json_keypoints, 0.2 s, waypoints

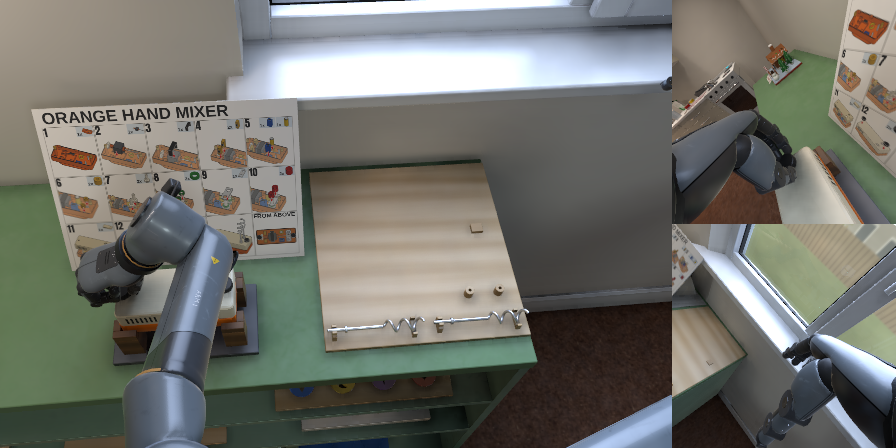R 421 -331 405, 0 0 -100, 100 0 0, 96, tips 17 -13 122, 29 106 123, 6 107 125, -18 107 121. L 608 481 155, 0 0 -100, -32 -95 0, 17, tips 17 -30 123, 25 -64 125, 6 -63 124, -13 -40 65. Camera 104 381 1011, 48 -24 -84, -41 -91 4
{"right": {"points": [421.1, -331.0, 524.8, 363.0, -330.5, 404.8, 479.0, -331.0, 404.7], "thumb": [16.9, -12.7, 121.9], "index": [29.1, 106.0, 123.5], "middle": [5.6, 107.0, 124.6], "ring": [-18.0, 106.8, 121.1]}, "left": {"points": [607.1, 481.5, 274.8, 601.7, 464.1, 154.8, 613.6, 498.8, 154.9], "thumb": [16.7, -30.4, 123.3], "index": [25.1, -64.2, 124.6], "middle": [5.6, -63.0, 124.3], "ring": [-13.1, -40.1, 64.9]}}

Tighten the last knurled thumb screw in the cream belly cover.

{"right": {"points": [420.7, -331.5, 524.5, 362.6, -331.5, 404.5, 478.6, -331.5, 404.4], "thumb": [16.8, -12.7, 121.9], "index": [29.1, 105.9, 123.5]}, "left": {"points": [607.1, 480.5, 274.7, 603.7, 470.3, 154.7, 611.4, 490.5, 154.7], "thumb": [18.7, -50.1, 116.6], "index": [24.2, -52.8, 120.7], "middle": [5.6, -52.0, 120.4], "ring": [-13.1, -40.1, 61.9]}}
